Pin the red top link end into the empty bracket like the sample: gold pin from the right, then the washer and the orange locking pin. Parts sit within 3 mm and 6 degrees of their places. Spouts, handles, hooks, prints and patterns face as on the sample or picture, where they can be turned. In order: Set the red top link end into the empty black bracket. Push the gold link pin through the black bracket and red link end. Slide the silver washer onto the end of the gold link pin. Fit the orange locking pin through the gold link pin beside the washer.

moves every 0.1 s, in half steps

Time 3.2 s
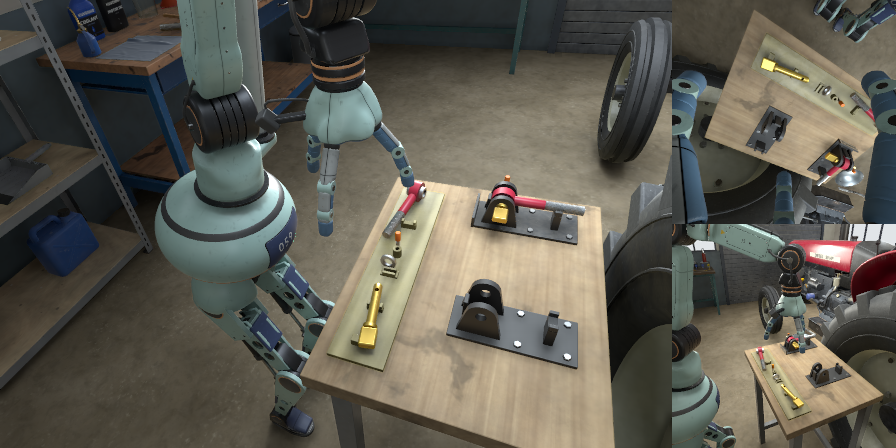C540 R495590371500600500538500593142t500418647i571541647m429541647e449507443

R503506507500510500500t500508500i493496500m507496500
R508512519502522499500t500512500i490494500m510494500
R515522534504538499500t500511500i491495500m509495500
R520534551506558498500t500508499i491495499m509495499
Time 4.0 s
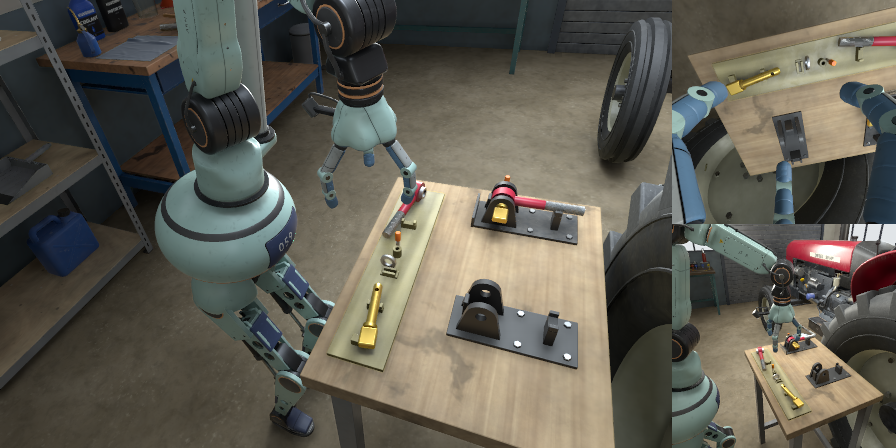C540 R503602389503600506590494544111t500436647i555532647m445532647e447507446

R536558586514600504500t500500499i498499500m503499500
R536558586517600505500t500503500i495497500m505497500
R538558585517600505500t500501500i503502500m496502500
R536558586518600506500t500501500
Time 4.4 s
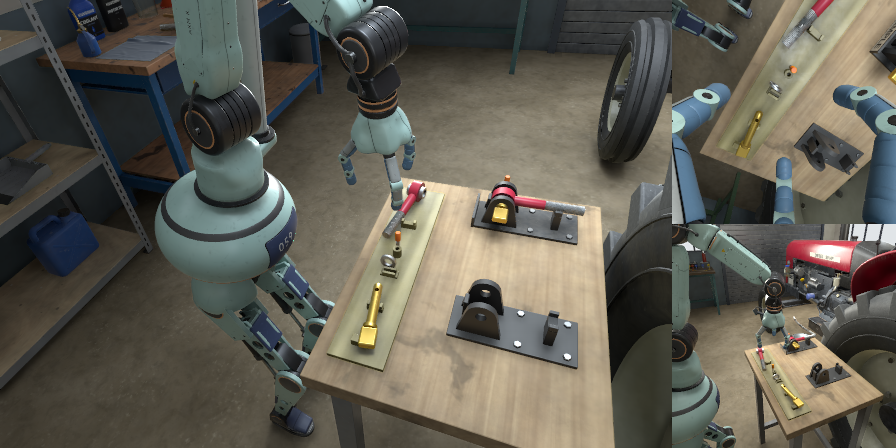C540 R512616411507599513592498460101t500439647i550529647m450529647e448507446

R536556586519600508500
R536556586520600509500
R538558585520598512500
R538558585521598514500
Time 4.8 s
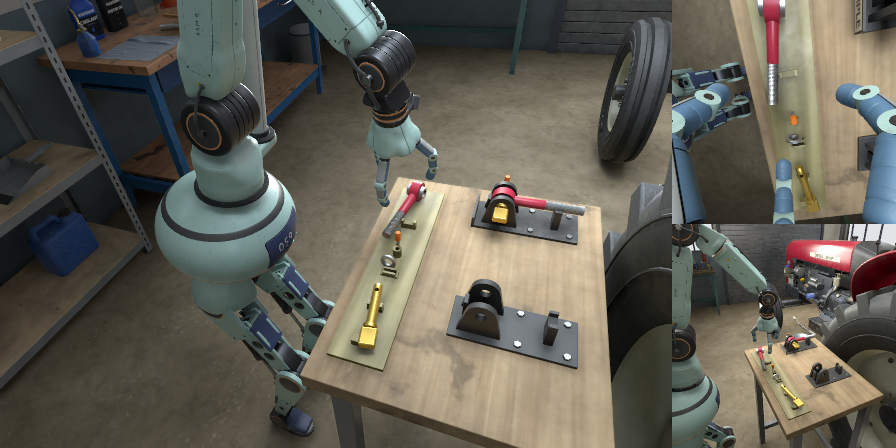C540 R520629430511598519539513409105t500439647i552530647m448530647e454508444

R538556585523596515500
R536556584523594515500
R532548572521582514500
R526538558517568512500
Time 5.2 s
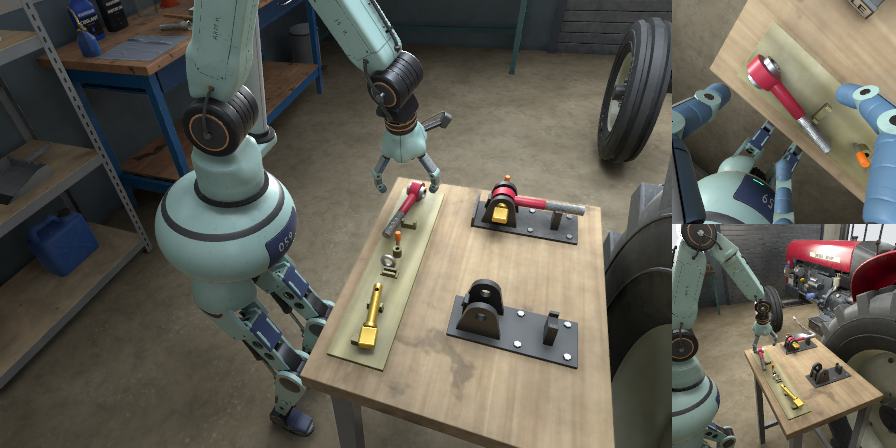C540 R527641448515596525472528408105t500439647i552530647m447530647e465512444

R518526542512548508500
R512516524509528505500
R505508509506512501500
hold
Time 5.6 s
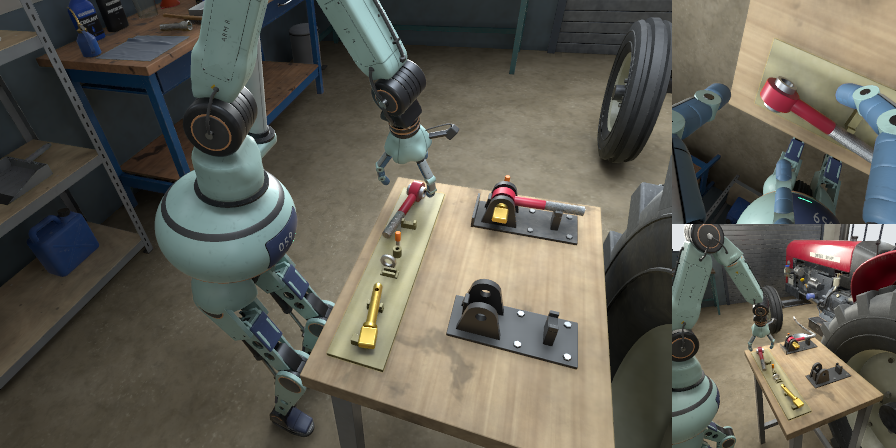C540 R530645454516595527449532420105t500439647i552530647m447530647e470514444

R500498500500500500500
hold
R501500502
R500502500
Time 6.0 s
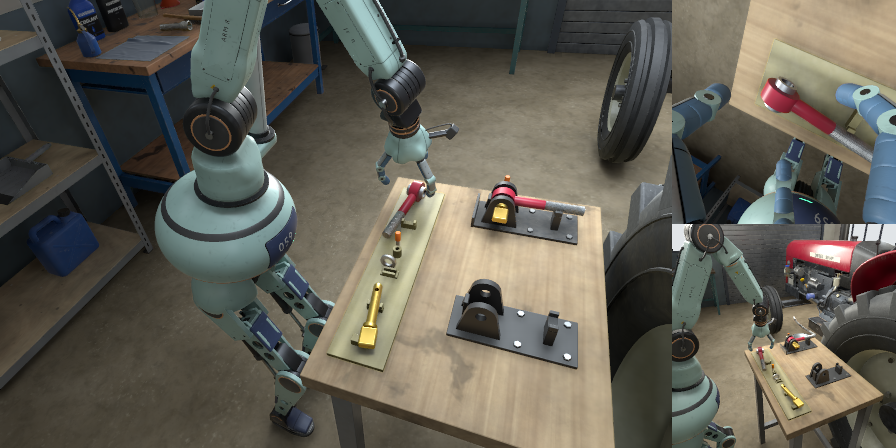C540 R530645454516595527449532420105t500439647i552530647m447530647e470514444

R500508500
R498518501
R498534501
R498548501500502500500
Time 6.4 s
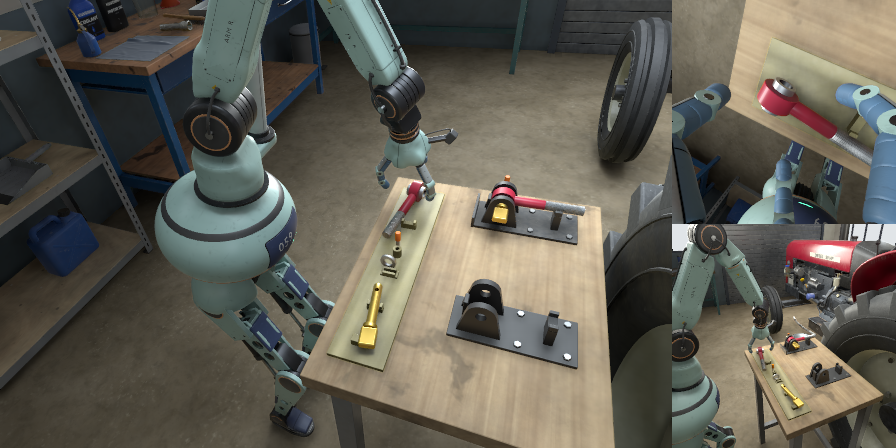C540 R530649454516595527449532420105t500439647i552530647m447530647e474515444

R500548500
R499540498
R499530498
R500522500t500507500i496498499m504498499
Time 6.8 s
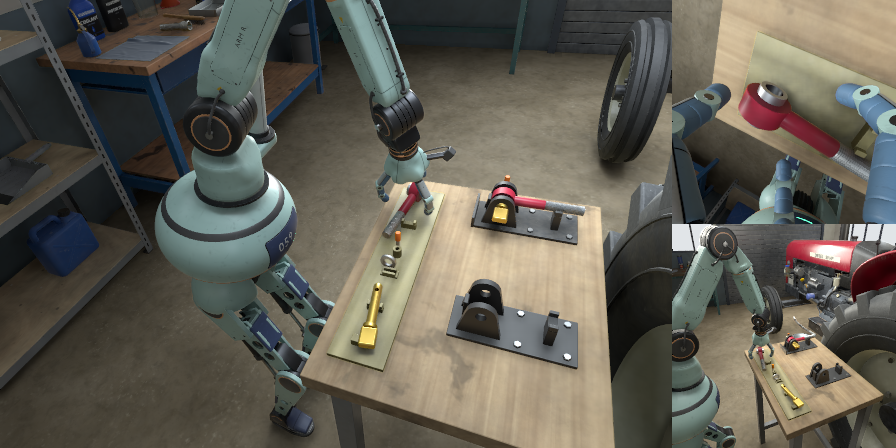C540 R530658454516595527448532421105t500439647i552530647m447530647e482520442

R500514500t500513500i491495499m509495499
R500506500502500499500t500512500i490494500m510495500
R500502500503500497500t500498500i489494500m511494500
R500502500503500497500t500493500i489494500m511494500
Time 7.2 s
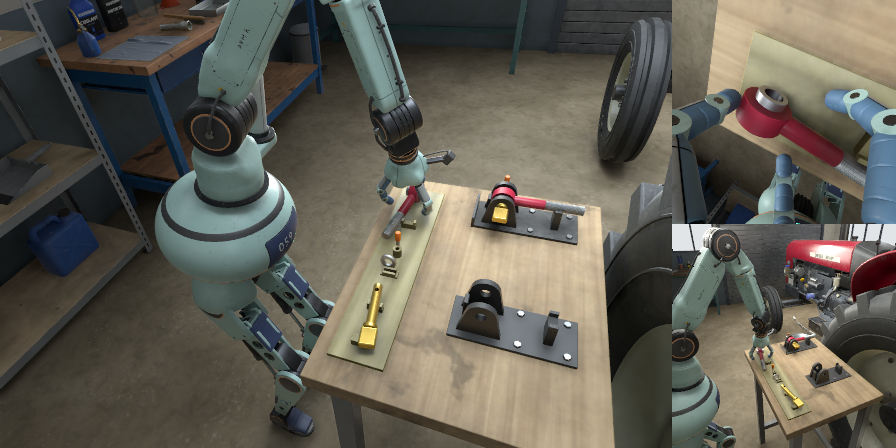C540 R530660454517594528448533421083t500448647i542524647m458524647e483521442

R500502500503500497500i490494500m510494500
R500502500505500496500i490494500m510494500
R500504500505500496500i490494500m510494500
R500504500505500496500i490494500m510494500
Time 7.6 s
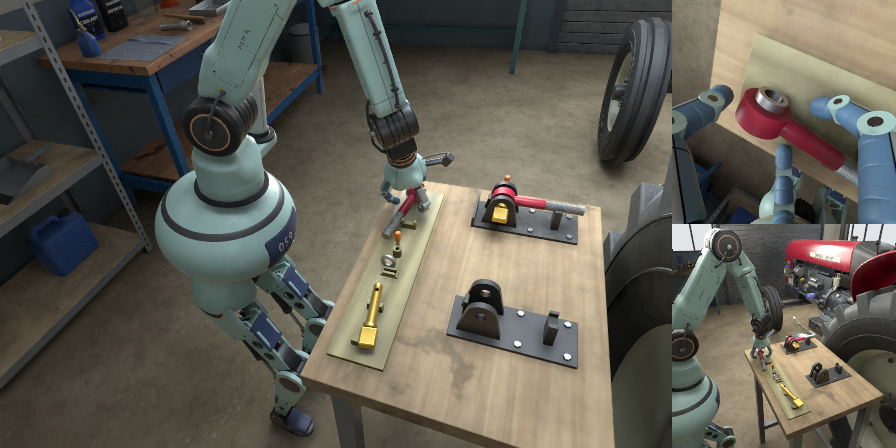C540 R530661454520593531449537422069t500441647i529517647m470517647e484522440

R500504500506500498500i490494500m510494500
R500504500507500497500i489494500m510494500
R501504502506500495500i490494500m511494500
R501502502506500495500t500508500i496498498m504498498
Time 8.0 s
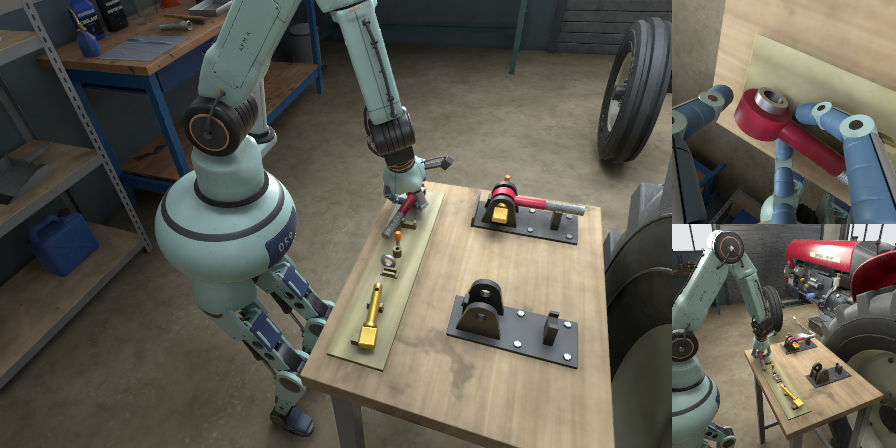C540 R530662454522591535450542424050t500441647i517510647m482510647e485523439

R500502500t500521498i486492491m514492491
Rt500511500i500499500m503498500
Rt500502500i500500501m500500501
Rt500513499i486491493m514492493
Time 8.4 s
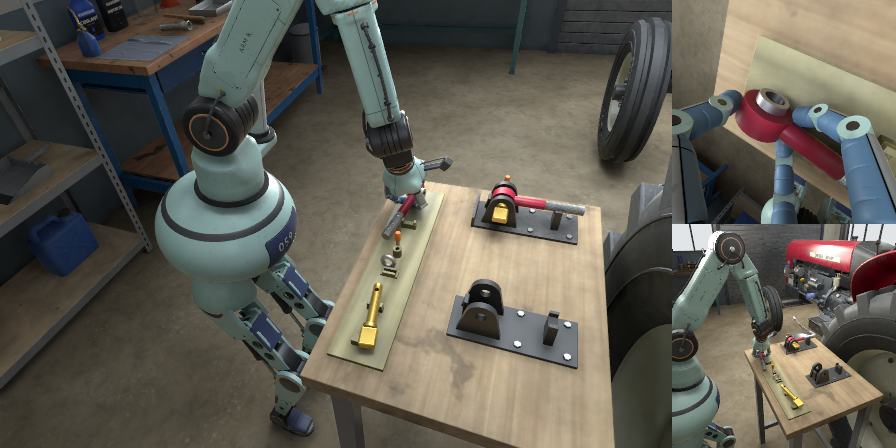C540 R530662454523590537451544425040t500450647i515509646m485509646e486523438

Rt500526494i472484480m526485480
Rt500533491i468481473m531481474
hold
R500498500
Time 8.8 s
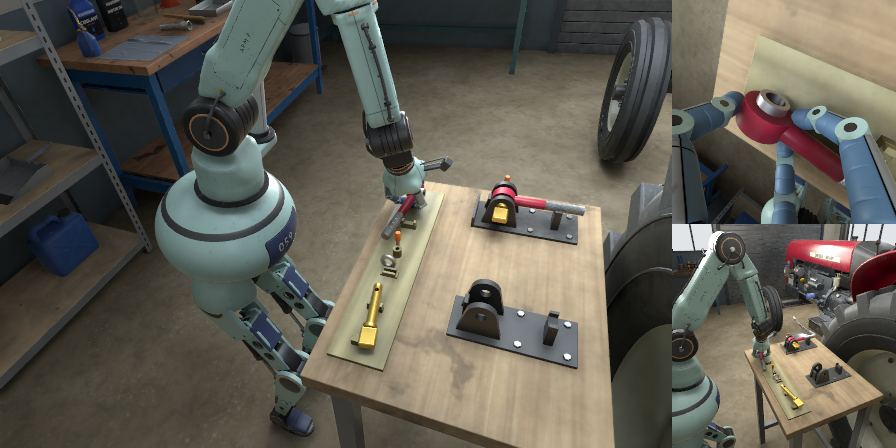C540 R530662455523590537451544425036t500453646i512509645m487509645e486523438

Rt500530492i471480475
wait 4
R497496500
hold
hold
hold
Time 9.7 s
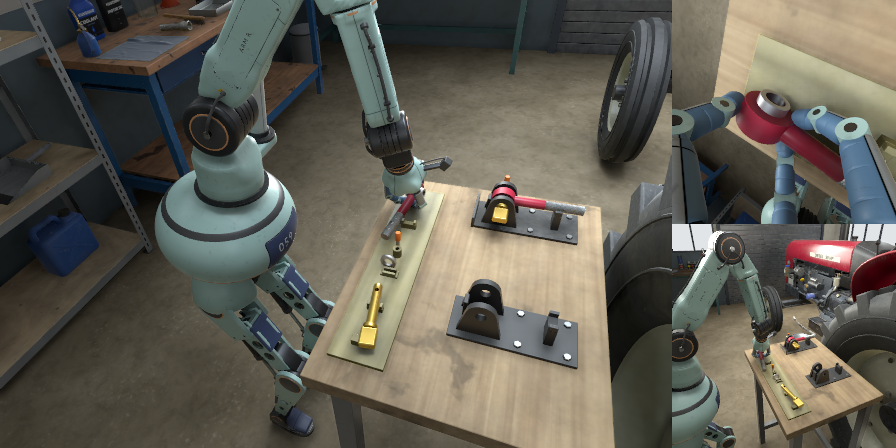C540 R530662455524590537451544425036t500453646i512509645m487509645e486523438

R500488500
R500476500
R497458500
R499440498
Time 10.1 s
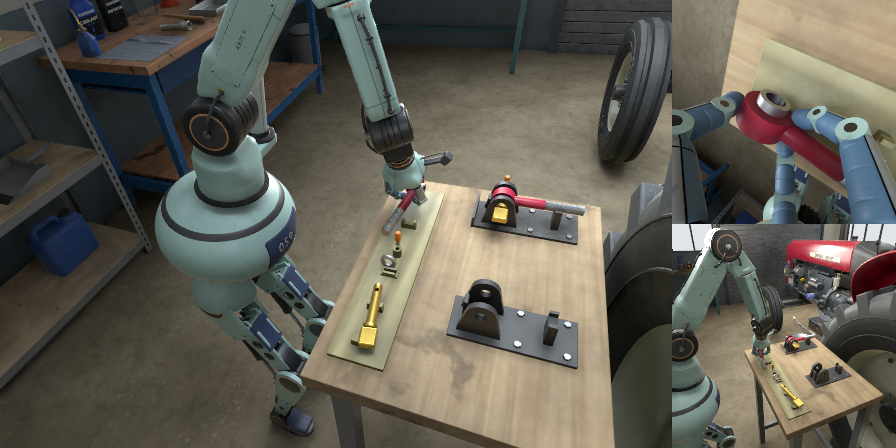C540 R530658455524590537451544425036t500453646i512509645m487509645e481520439

R501432492498496501500
R503434482496490501500
R509448467493482501500
R514464450490472500500
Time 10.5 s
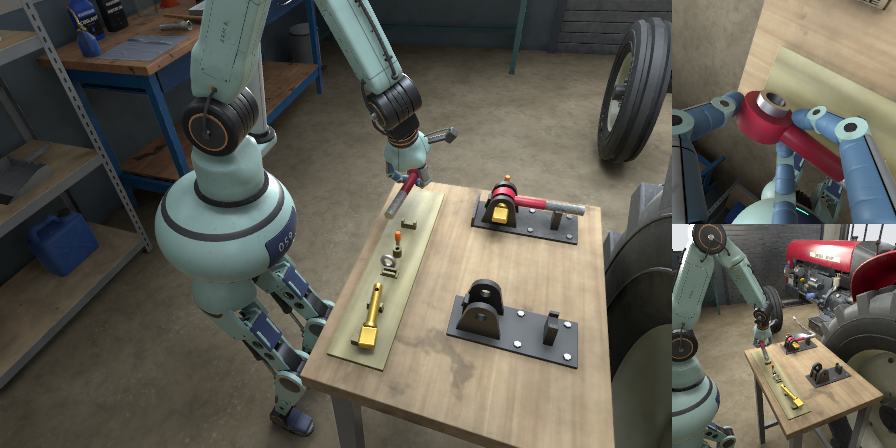C540 R531644451521591537457542420036t500453646i512509645m487509645e471514441

R520480432488462502500
R525488416488452502500
R529492408488446502500
R529494405488444502500
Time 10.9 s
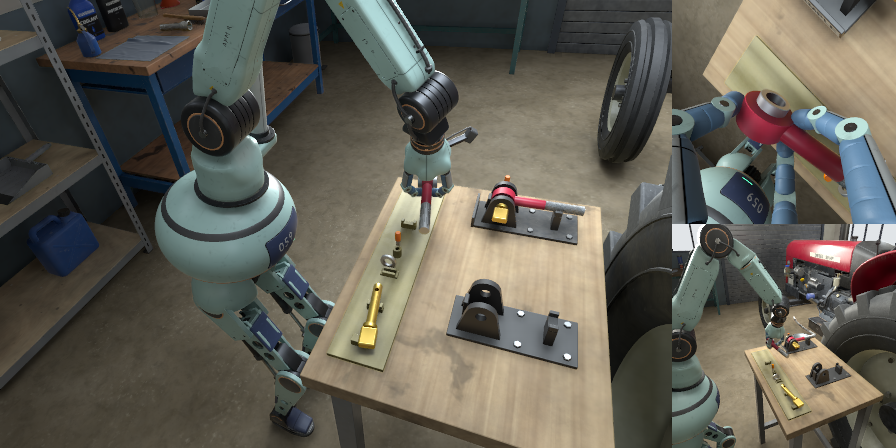C540 R536641433508593535487536407036t500453646i512509645m487509645e476518435

R529494405490444500500
R529494405493444501500
R530492404497442503500
R530492404498442504500
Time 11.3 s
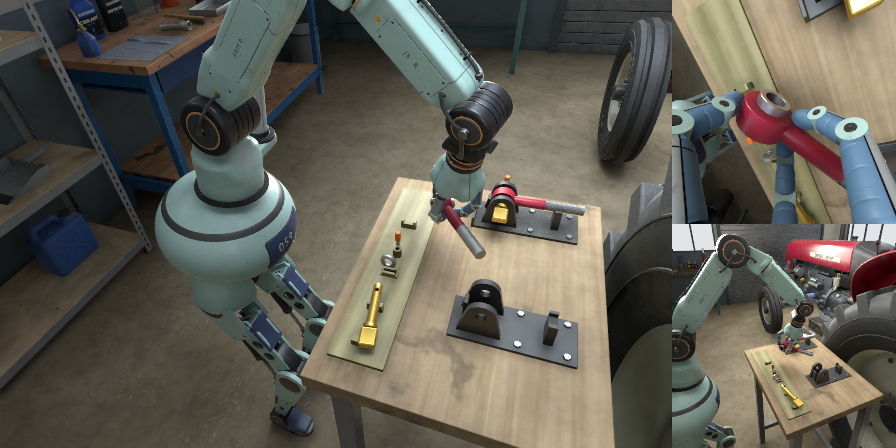C540 R541640412493595531527532409036t500453646i512509645m487509645e486526426

R530494404500442503500
R530496404501442502500
R530498404501442502500
R530500407501442502500
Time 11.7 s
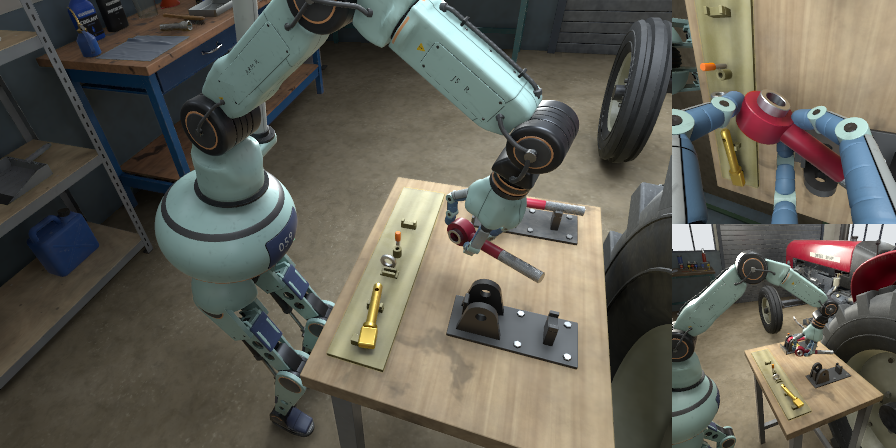C540 R547639391478594526562534429036t500453646i512509645m488509645e496540417

R528502413500446500500
R524506424499454498500
R520506438499462498500
R516504453500468500500
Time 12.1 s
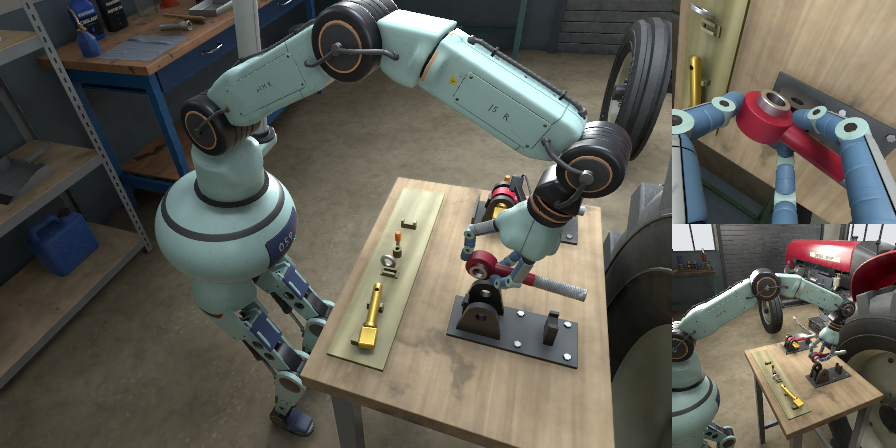C540 R552641373469594517582535456036t500453646i512509645m488509645e503554409

R512500470500478500500
R508500481499488498500
R504498492
R502496499499498498500
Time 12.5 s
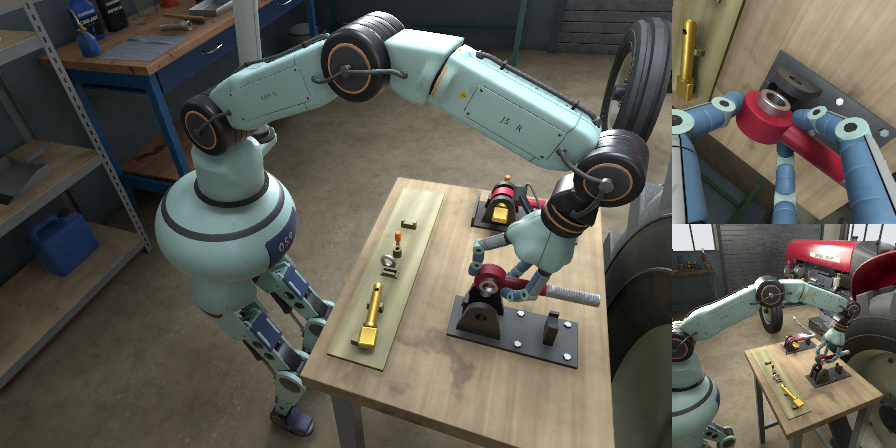C540 R553641368467593514587536465036t500453646i512509645m488509645e505559407

hold
R501498502499500498500
hold
R500496500
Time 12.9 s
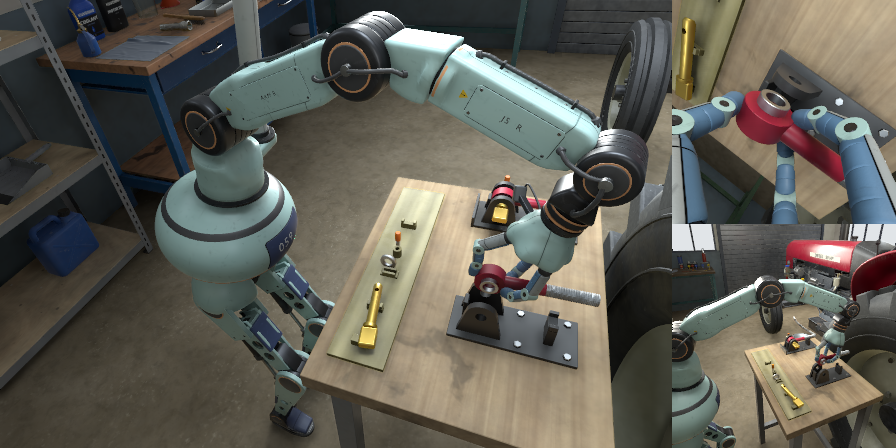C540 R553641368467593513587535465036t500453646i512509645m488509645e505559408

hold
R499500498
R497506497497502500500
R497508497
R497506497498502501500
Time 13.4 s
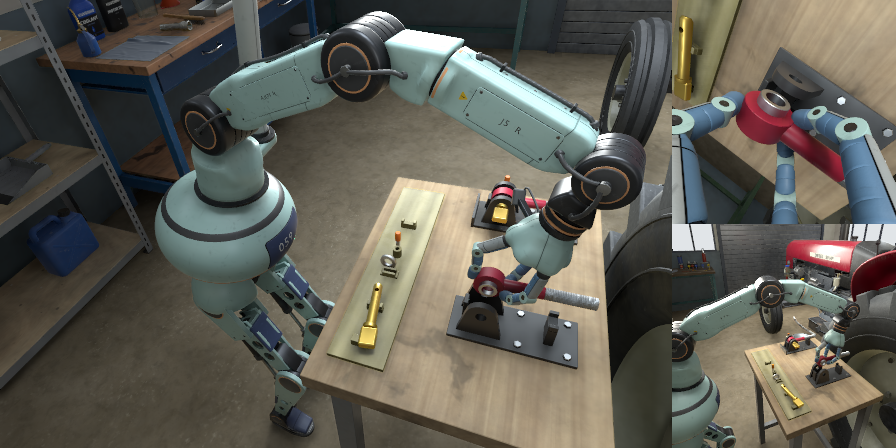C540 R553643368467594513586535464036t500453646i512509645m488509645e505559407

R499508498
R500514500
R500518500i471479475m529480475
R500522500
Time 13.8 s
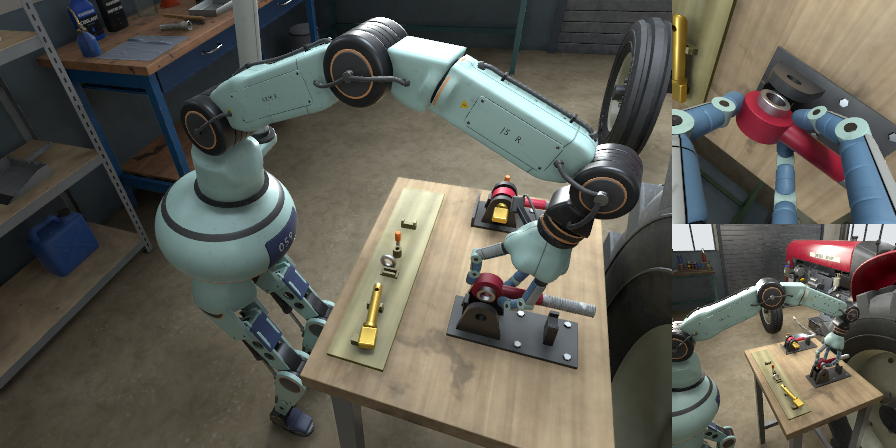C540 R553647368466593513586536463036t500453646i512509645m488509645e505561407

R500524500
R500524500
R500522500
R498520501
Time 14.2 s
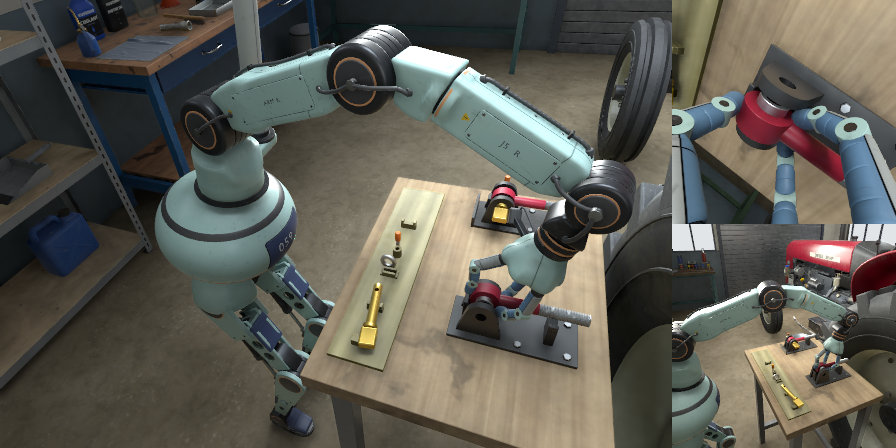C540 R553652368466593513586536463036t500453646i512509645m488509645e506564406

R496514501
R496508501
R496506501
Ri472478475m527479476
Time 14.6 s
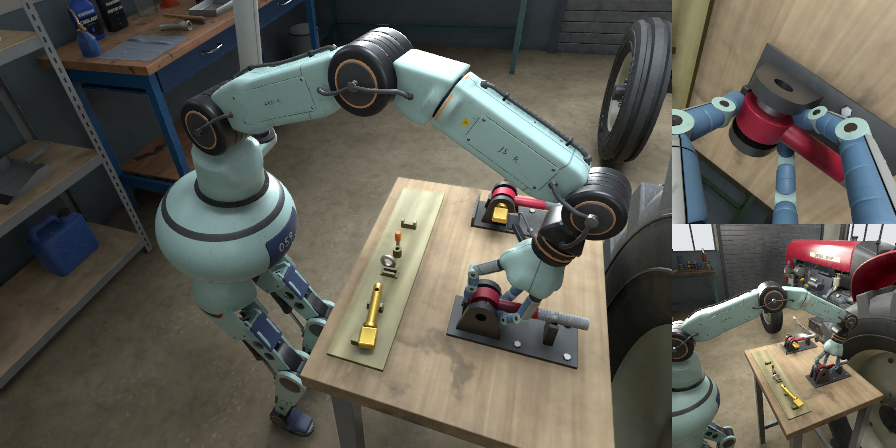C540 R553655368467593513586536463036t500453646i512509645m488510644e506564406

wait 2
R494504502t500515498i484488490m515488490
Rt500501500i499500500m501500500
R496504501t500498500i502501500m498501500
Rt500495500i503501500m497501500
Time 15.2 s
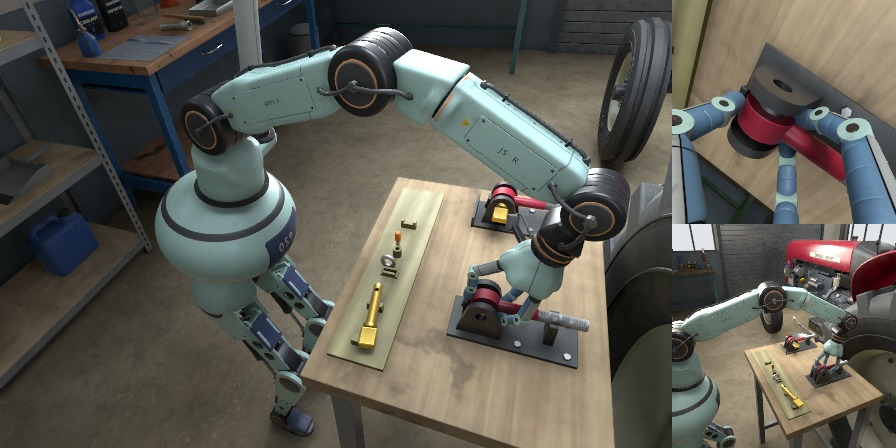C540 R553655368467593512586535463040t500452646i513512646m487512645e506564406

R502502499t500489500i515506500m485506500
R506498498t500479500i539518499m461518500
R506486498t500474500i554526496m446526497
R502474499t500485500i540519497m459519497
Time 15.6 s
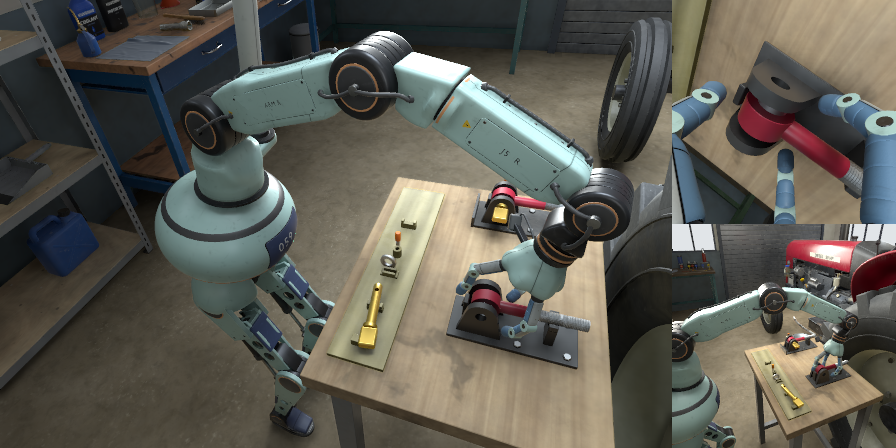C540 R553654367467593513586536463102t500430647i546527646m454528647e507565406

R500452500500498500500t500496500i513507499m486506499
R496438501500496500500t500513500i491495502m508495502
R483442501502486496500t500516500i484491503m516491503
R467460501504472492500t500517500i492495502
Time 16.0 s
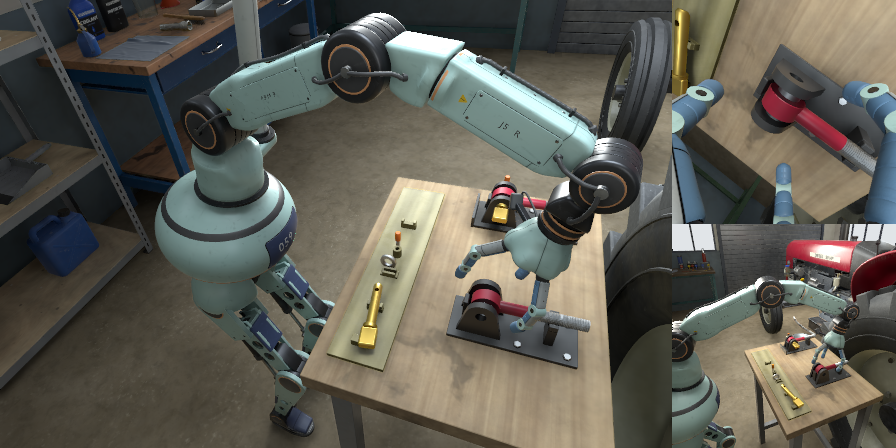C540 R552643367467594511588534468109t500436647i554531646m446531646e504558408

R449480500504456489500t500508500i491495501m509495501
R433496500506442488500t500496500i496498500m503499500
R424504502503434488500t500502500
R420506503503430488500t500506500i486492498m514492498
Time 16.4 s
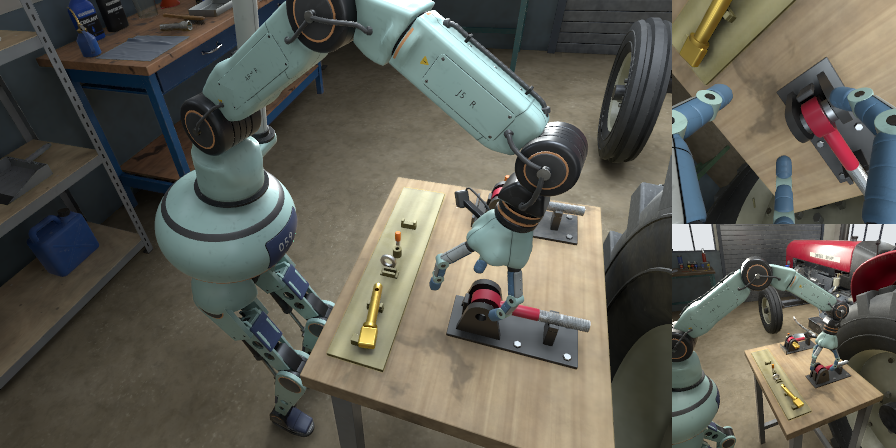C540 R539641367474596502596526507096t500441647i547527647m453527647e493540413

R419504501501428492500t500503500i501500500m499500500
R419506501499426493500t500501500i503502500m497502500
R420508503498426494500
R417510502497426497500
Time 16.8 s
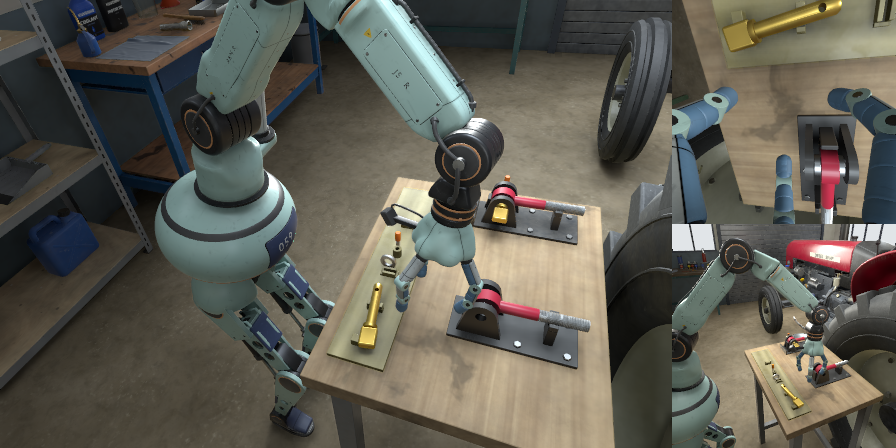C540 R521643367483598490579520557091t500445647i546526646m454526647e481526419

R419516501497426500500
R422524501497428500500
R432528501498438501500
R444528501498450501500
